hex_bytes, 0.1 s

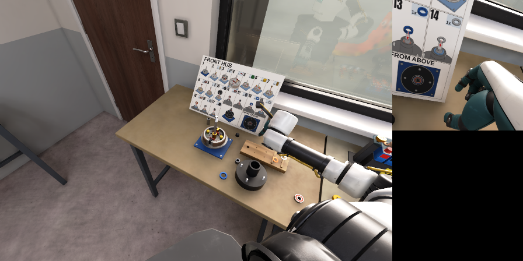R 318 583 548, -21 95 24, 72 -1 69, 26, tips 15 19 125, 15 75 126, 6 44 74, -10 41 66, -22 39 59. Base. Head -27 46. Camera 653, 0 73 69, 100 0 0

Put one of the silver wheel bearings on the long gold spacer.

7AB91E8367A67F18E7BB6800800800800800800800800800800800800800800800800800800800800
